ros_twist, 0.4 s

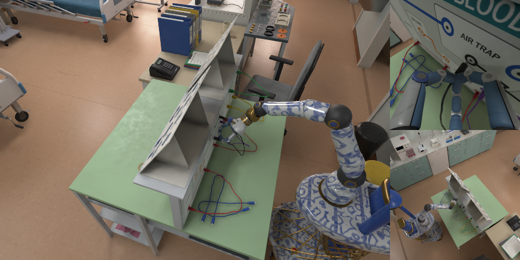R 670 -2 229, 61 49 -62, 34 -87 -36, 0, tips 0 -7 133, 6 3 130, -6 7 134. Base. Camera 537 767 1185, 22 -62 -75, -94 -33 0

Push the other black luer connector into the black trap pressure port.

twist: {linear: {x: 0.017, y: 0.001, z: -0.008}, angular: {x: -0.01, y: 0.19, z: -0.16}}
gripper: {position: 0.000}
thumb: {thumb_x: 0.000, thumb_y: 0.000, thumb_z: 0.000}
index: {index_x: 0.000, index_y: 0.000, index_z: 0.000}
middle: {middle_x: 0.000, middle_y: 0.000, middle_z: 0.000}
cmd_vel: {linear: {x: 0.000, y: 0.000}, angular: {z: 0.000}}
